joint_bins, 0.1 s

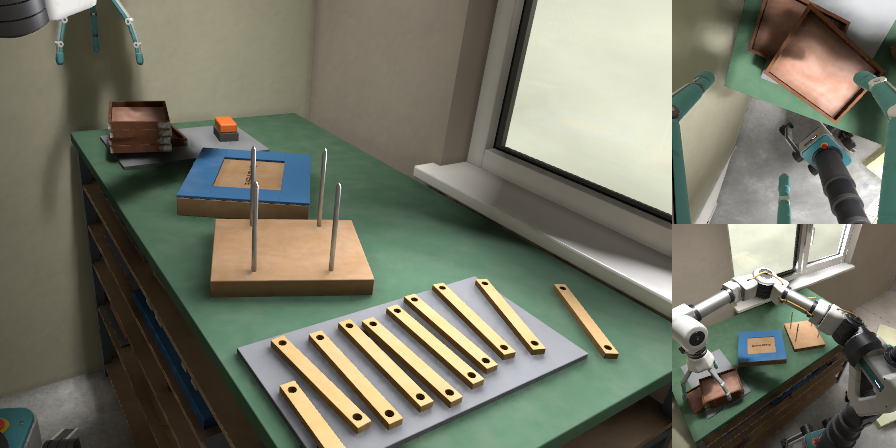R joints 115 42 -109 82 -74 88 22, 595 -205 1016, 0 0 -100, -97 -25 0, 175, tips 0 -94 200, 81 47 199, -81 47 199. Torso joints 321. Base. Camera -809 -496 1290, 88 -18 -44, -16 -98 8

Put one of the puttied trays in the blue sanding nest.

127 131 127 129 127 127 128 255 128 128 128 128 128 128 128 128 128 128 128 128 128
